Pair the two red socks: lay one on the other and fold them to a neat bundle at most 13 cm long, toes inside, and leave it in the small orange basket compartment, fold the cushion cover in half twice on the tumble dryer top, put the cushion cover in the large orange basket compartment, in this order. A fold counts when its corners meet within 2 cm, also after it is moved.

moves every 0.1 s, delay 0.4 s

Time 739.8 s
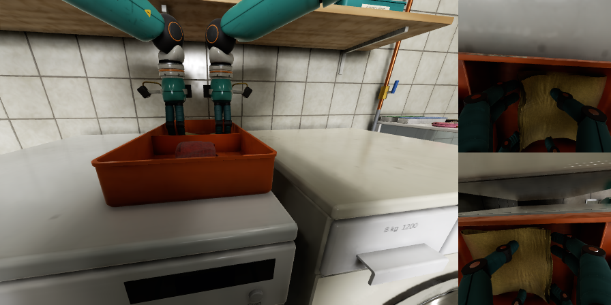C518 R494523361498600508517508402051t500465645i512533647m488533646e553450312 L466523356499600507484492598050t500534646i512467647m488467647e425451290 E490518

R501487496502500501500 L500486496503500500500
R501480495504500500500 L501481494504500501500
R501474492508500501500e515475494 L502475490507500501500
R502471488511501502500 L502471487511500502500
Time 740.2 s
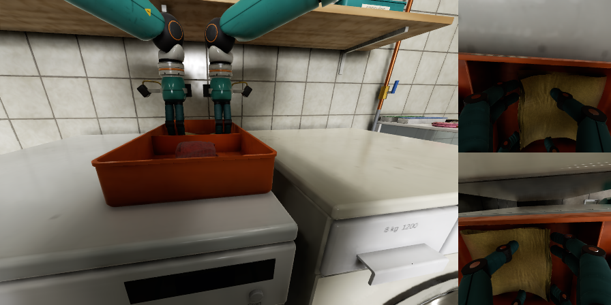C518 R494522361499600507517507402051t500465645i512533647m488533646e554449312 L466522356499600507484493598050t500534646i512467647m488467647e425450290 E490518

R503467485515501502500 L502467484515500503500
R503467482517500502500 L503468482516500503500
R503468482517500503500e521468483 L503468481517500503500
R503472483516500503500 L503472482516500503500e490472480
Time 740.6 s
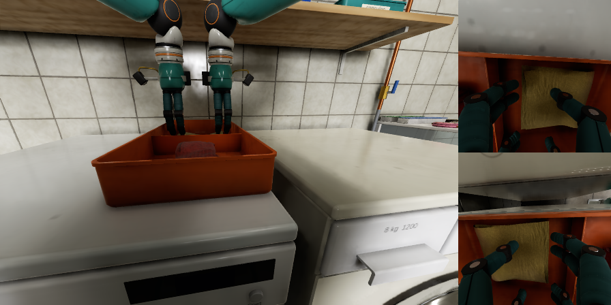C518 R494513358497599517516517403051t500465645i512533647m488533646e560440309 L467513353498599516484483597050t500534646i512467647m488467647e419440285 E490518

R503479486512500502500 L503480486511500502500e495479485
R501486491507500501500 L502486491507500501500e497487490
R501495497503500500500 L501495496
L500498500501500500500
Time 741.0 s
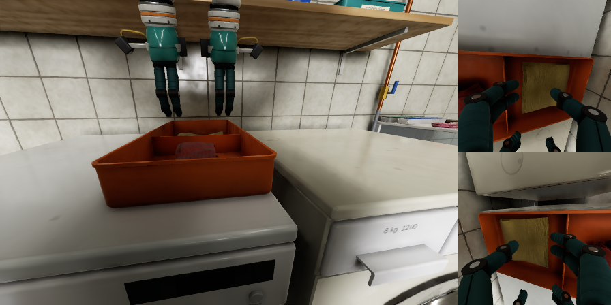C518 R496498351493591541515541410051t500465645i512533647m488533646e570426303 L468498346493591541485459590050t500534646i512467647m488467647e413427277 E490518

hold
hold
hold
hold
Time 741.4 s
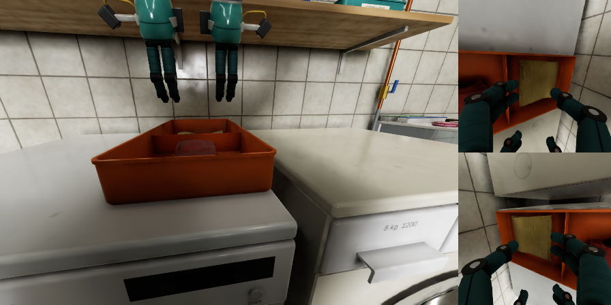C518 R496492348492586550514550415051t500465645i512533647m488533646e572423301 L468492343492587549486450585050t500534646i512467647m488467647e412423274 E490518

hold
hold
hold
hold
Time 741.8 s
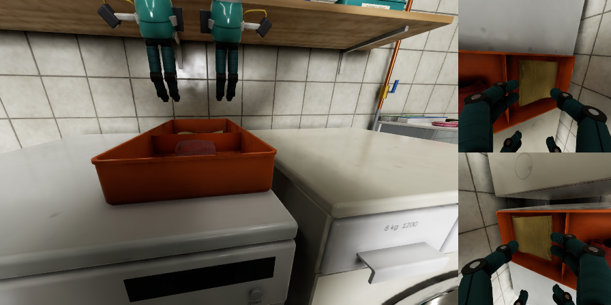C518 R496492348492587549514550415051t500465645i512533647m488533646e571423301 L468492343492587550486450585050t500534646i512467647m488467647e412423274 E490518

hold
hold
hold
hold
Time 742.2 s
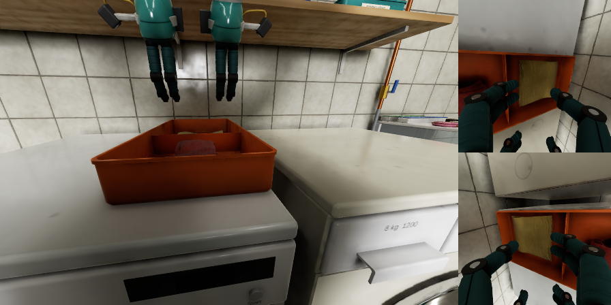C518 R496492348492587549514550415051t500465645i512533647m488533646e571423301 L468492343492587549486450585050t500534646i512467647m488467647e412423274 E490518

done
